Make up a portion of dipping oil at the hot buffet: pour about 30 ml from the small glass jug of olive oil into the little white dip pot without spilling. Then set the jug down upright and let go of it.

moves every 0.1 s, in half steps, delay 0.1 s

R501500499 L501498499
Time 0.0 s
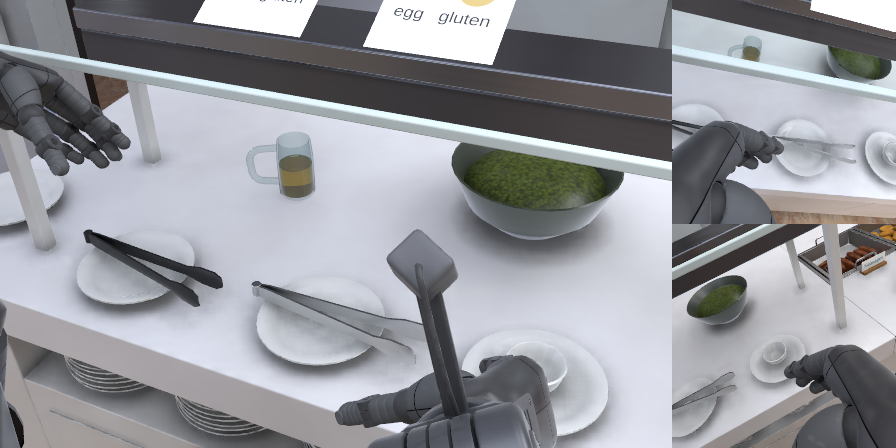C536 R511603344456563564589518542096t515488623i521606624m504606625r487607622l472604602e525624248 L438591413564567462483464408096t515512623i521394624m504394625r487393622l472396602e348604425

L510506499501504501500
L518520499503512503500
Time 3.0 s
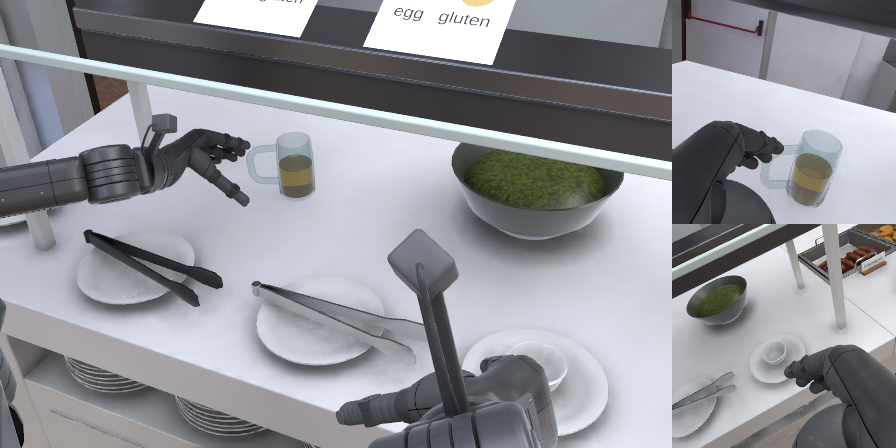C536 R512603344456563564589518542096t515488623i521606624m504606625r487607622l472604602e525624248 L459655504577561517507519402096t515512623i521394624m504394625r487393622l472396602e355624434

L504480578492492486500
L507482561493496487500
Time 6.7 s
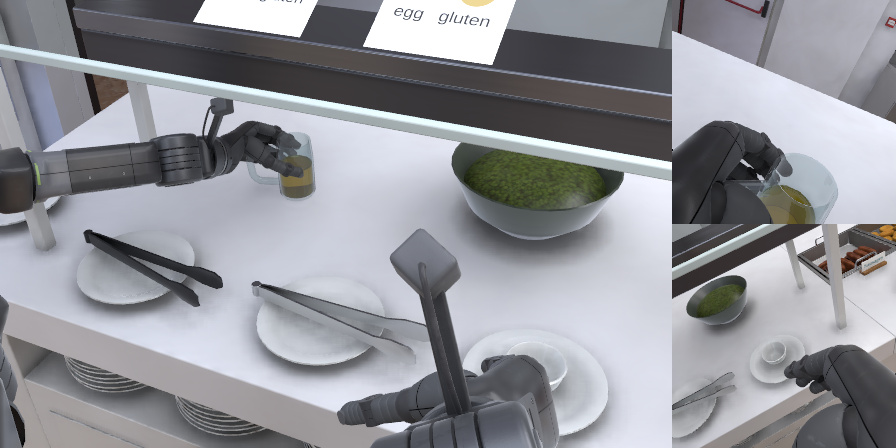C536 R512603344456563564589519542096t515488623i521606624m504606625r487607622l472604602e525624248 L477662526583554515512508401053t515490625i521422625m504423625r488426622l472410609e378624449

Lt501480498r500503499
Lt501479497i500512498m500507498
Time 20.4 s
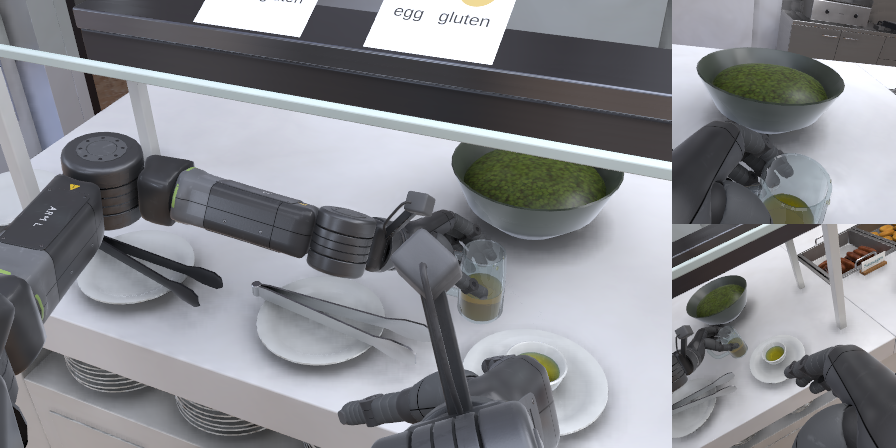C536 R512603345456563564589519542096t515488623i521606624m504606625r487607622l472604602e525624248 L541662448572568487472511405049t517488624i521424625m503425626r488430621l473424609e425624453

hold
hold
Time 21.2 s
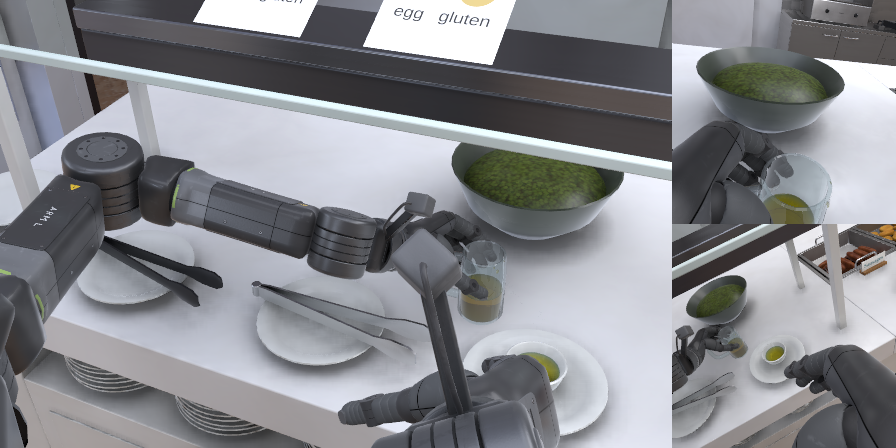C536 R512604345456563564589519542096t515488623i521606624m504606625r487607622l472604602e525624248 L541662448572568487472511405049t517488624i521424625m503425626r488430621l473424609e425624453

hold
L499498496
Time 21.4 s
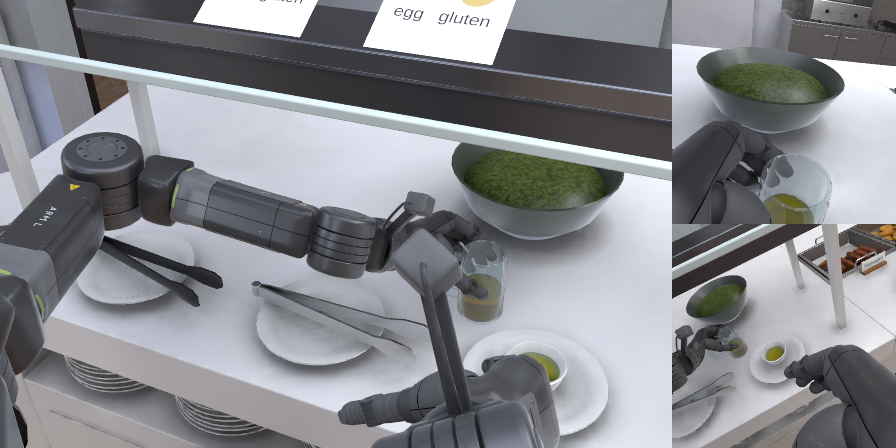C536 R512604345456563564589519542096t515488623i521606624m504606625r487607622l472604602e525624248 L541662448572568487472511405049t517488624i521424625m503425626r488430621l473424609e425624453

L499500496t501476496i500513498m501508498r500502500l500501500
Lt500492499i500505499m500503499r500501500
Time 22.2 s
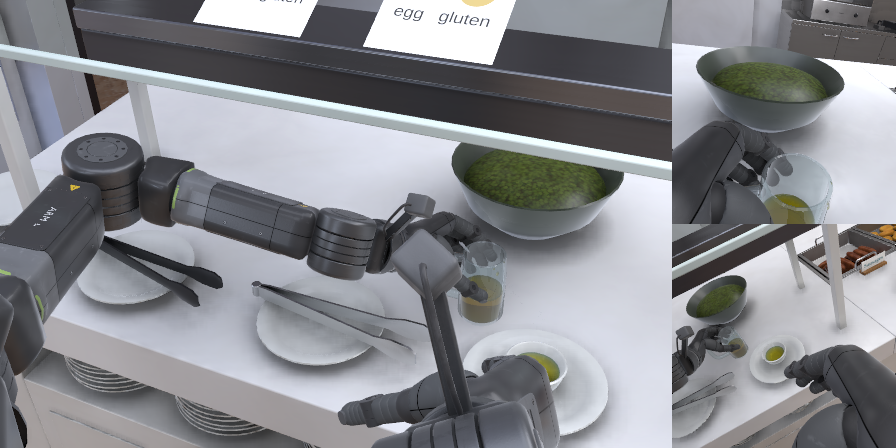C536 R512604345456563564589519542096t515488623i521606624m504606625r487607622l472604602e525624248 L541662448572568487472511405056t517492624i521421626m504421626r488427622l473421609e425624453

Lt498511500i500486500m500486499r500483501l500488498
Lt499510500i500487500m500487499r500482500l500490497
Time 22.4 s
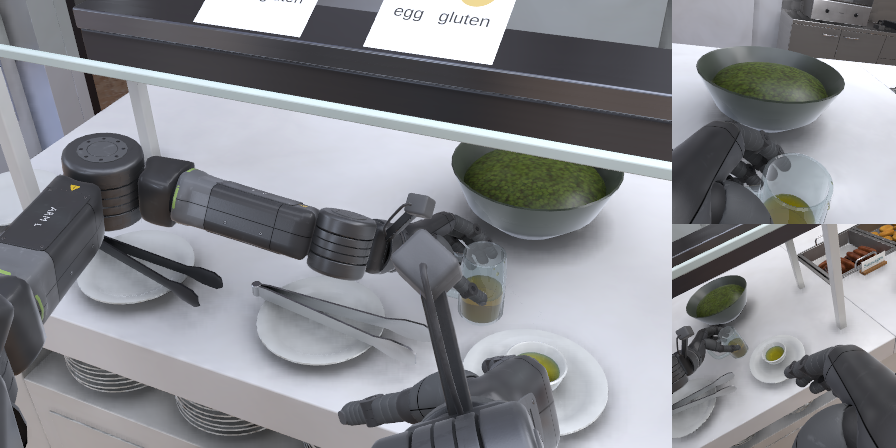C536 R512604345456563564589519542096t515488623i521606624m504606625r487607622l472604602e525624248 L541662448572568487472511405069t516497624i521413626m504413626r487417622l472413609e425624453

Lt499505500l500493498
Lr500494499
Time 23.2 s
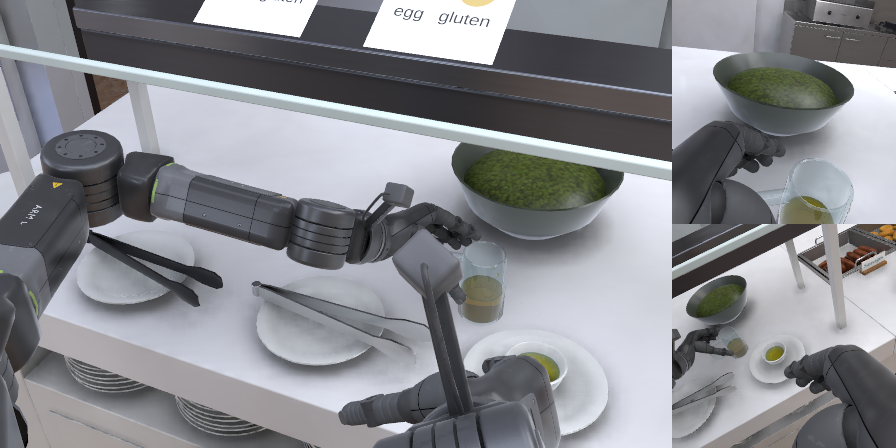C536 R512604345456563564589519542096t515488623i521606624m504606625r487607622l472604602e525624248 L533659450572568487473511404095t515508624i522398625m503398625r487397622l472399604e419623454

L404452523
L413456521
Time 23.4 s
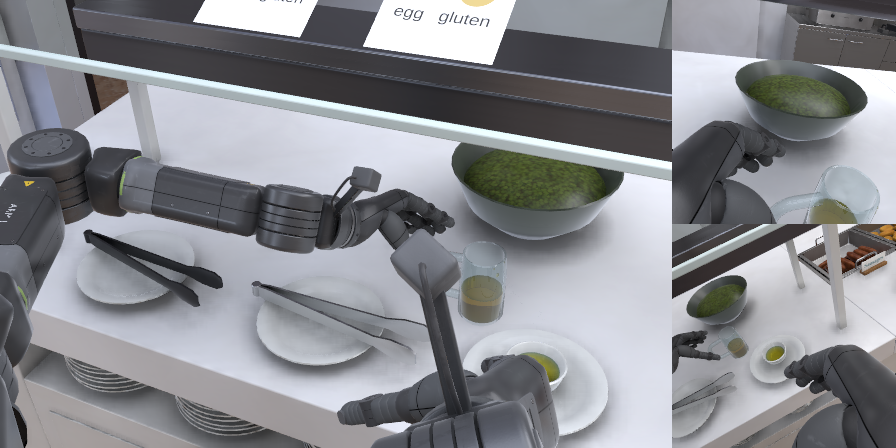C536 R512603345456563564589519542096t515488623i521606624m504606625r487607622l472604602e525624248 L524654452572568488473511404095t515508624i522398625m503398625r487397622l472398604e409623455

L433466516
L463478507
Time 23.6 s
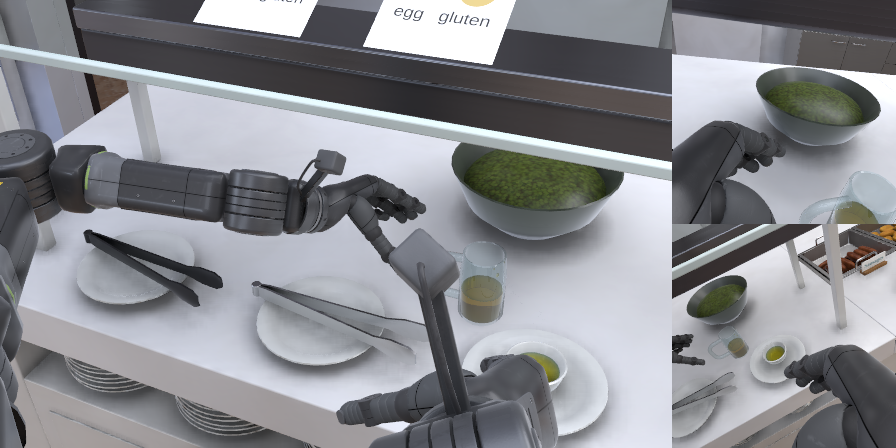C536 R512603345456563564589518542096t515488623i521606624m504606625r487607622l472604602e525624248 L515650454572568487473511404095t515508624i522398625m503398625r487397622l472398604e399622454

hold
hold
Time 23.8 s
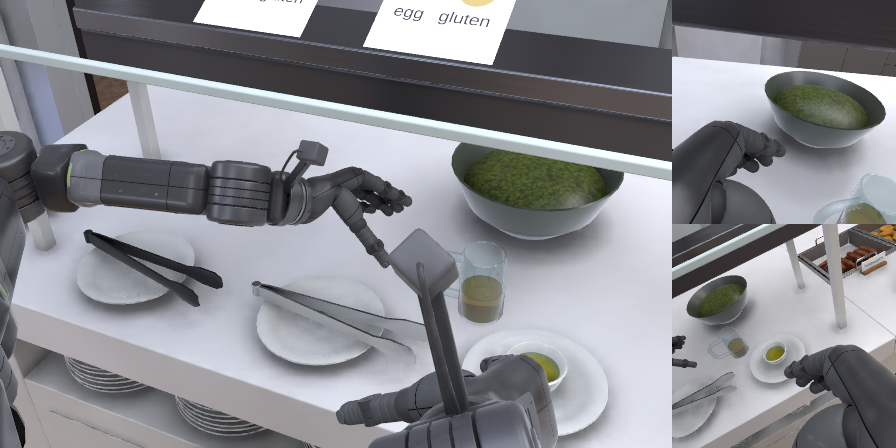C536 R512603345456563564589518542096t515488623i521606624m504606625r487607622l472604602e525624248 L512648455572568487472511405095t515508624i522398625m503398625r487397622l472398604e394622453

hold
hold
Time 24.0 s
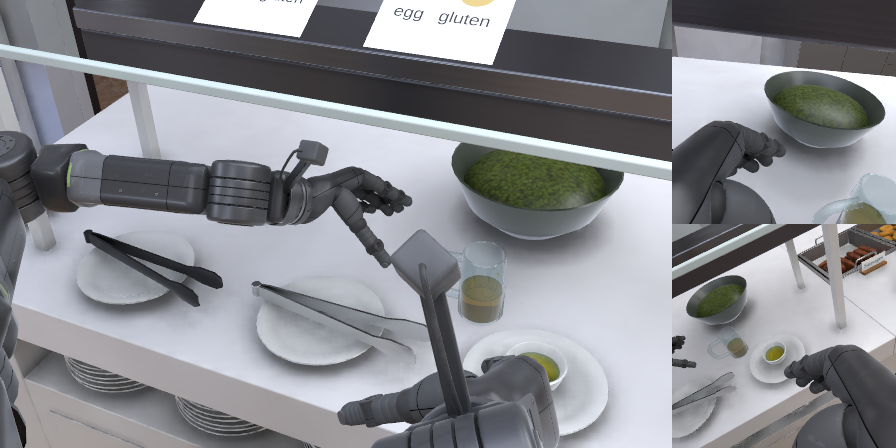C536 R512604345456563564589519542096t515488623i521606624m504606625r487607622l472604602e525624248 L513648455572568487472511405095t515508624i522398625m503398625r487397622l472398604e394622453

hold
hold
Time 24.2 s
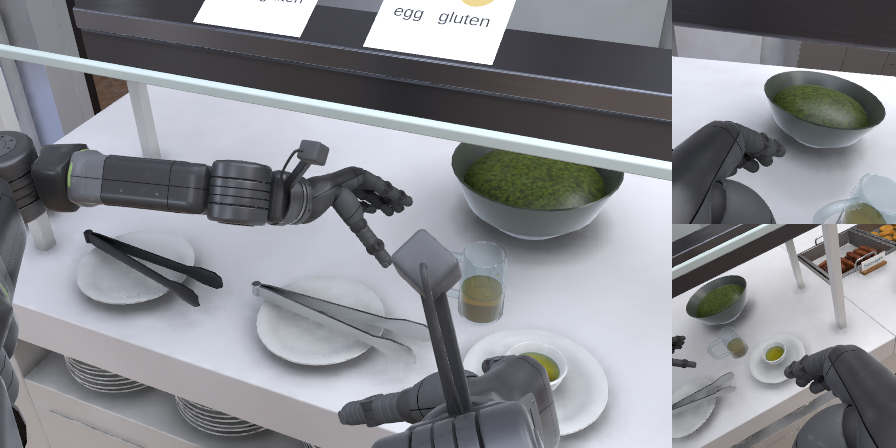C536 R512604345456563564589519542096t515488623i521606624m504606625r487607622l472604602e525624248 L513649455572568487472511405095t515508624i522398625m503398625r487397622l472398604e394622453

L499498499
hold
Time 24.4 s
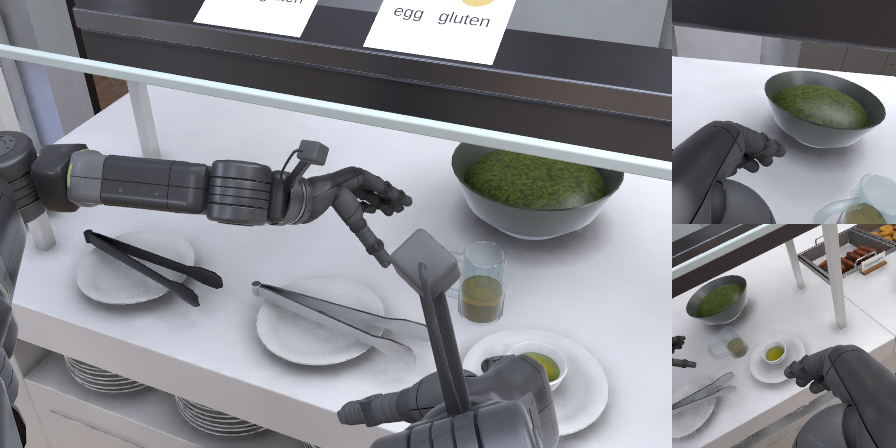C536 R512603345456563564589519542096t515488623i521606624m504606625r487607622l472604602e525624248 L513649455572568487472511405095t515508624i522398625m503398625r487397622l472398604e394622453

hold
hold
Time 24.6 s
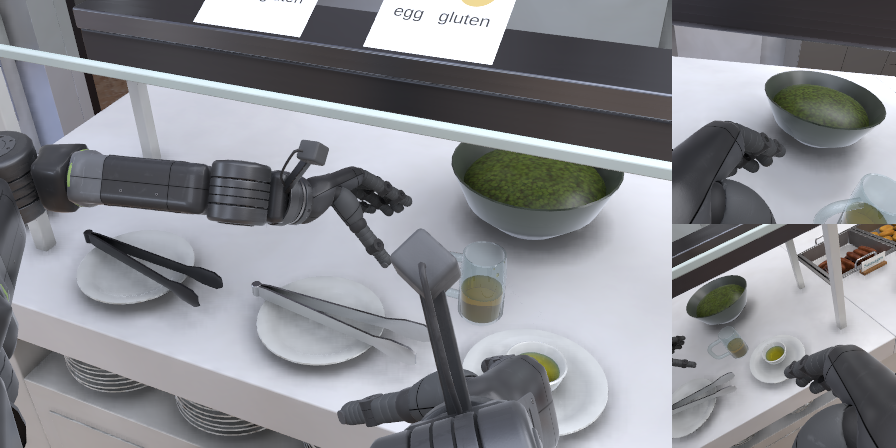C536 R512604345456563564589519542096t515488623i521606624m504606625r487607622l472604602e525624248 L513649455572568487472511405095t515508624i522398625m503398625r487397622l472398604e394622453

hold
hold
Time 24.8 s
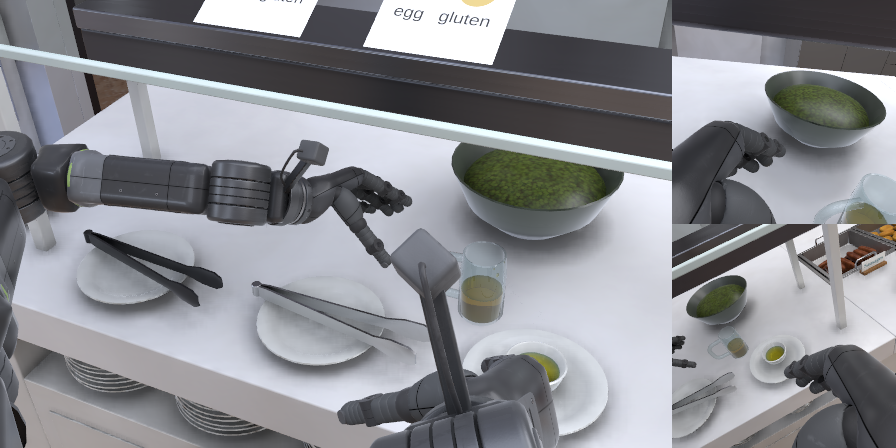C536 R512603345456563564589519542096t515488623i521606624m504606625r487607622l472604602e525624248 L513649456572568487472511405095t515508624i522398625m503398625r487397622l472398604e394622453

hold
hold
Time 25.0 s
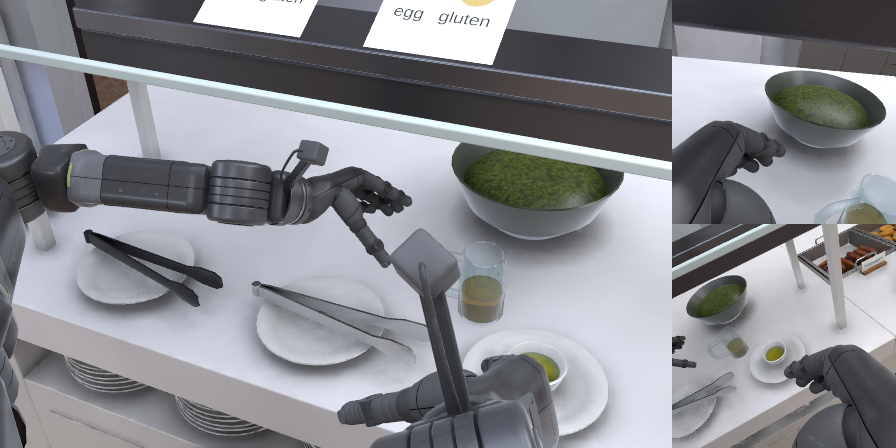C536 R512603345456563564589519542096t515488623i521606624m504606625r487607622l472604602e525624248 L513649456572568487472511405095t515508624i522398625m503398625r487397622l472398604e394622453

hold
hold
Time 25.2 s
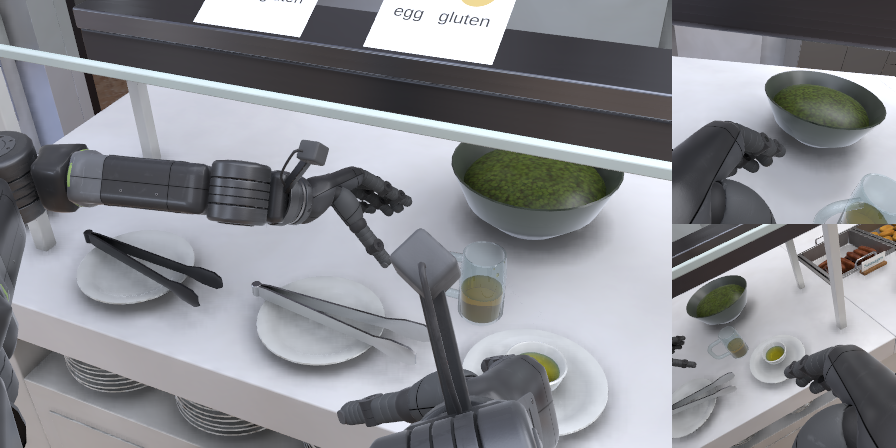C536 R512603345456563564589519542096t515488623i521606624m504606625r487607622l472604602e525624248 L513649456572568487472511405095t515508624i522398625m503398625r487397622l472398604e394622453

hold
hold
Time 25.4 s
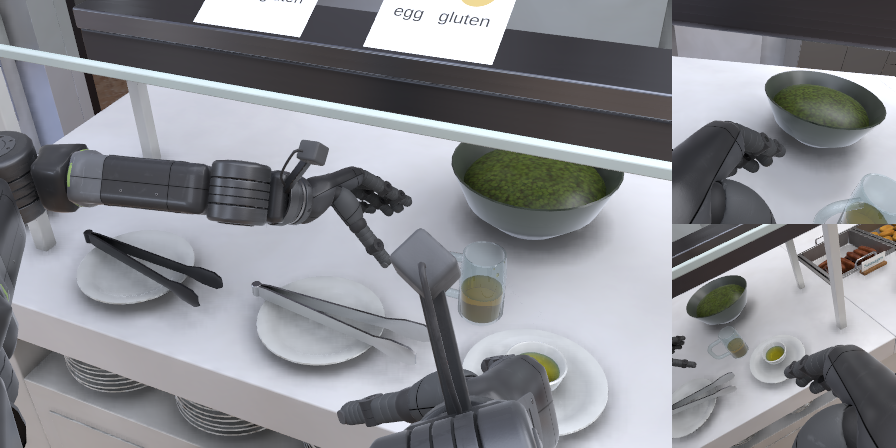C536 R512603345456563564589519542096t515488623i521606624m504606625r487607622l472604602e525624248 L513649456572568487472511405095t515508624i522398625m503398625r487397622l472398604e394622453

hold
hold
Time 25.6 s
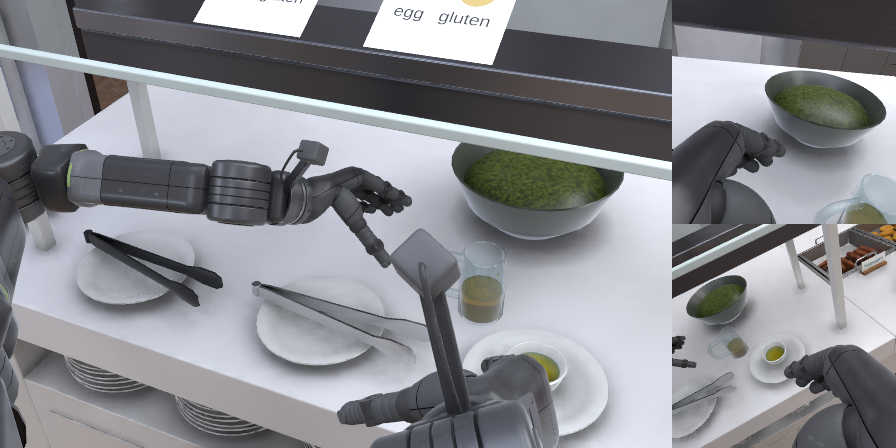C536 R512603345456563564589519542096t515488623i521606624m504606625r487607622l472604602e525624248 L513649456572568487472511405095t515508624i522398625m503398625r487397622l472398604e394622453

hold
hold
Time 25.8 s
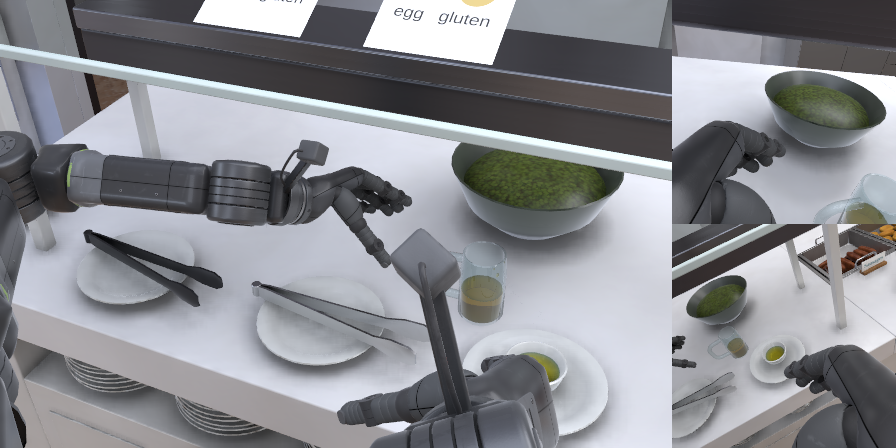C536 R512603345456563564589519542096t515488623i521606624m504606625r487607622l472604602e525624248 L513649456572568487472511405095t515508624i522398625m503398625r487397622l472398604e394622453

done
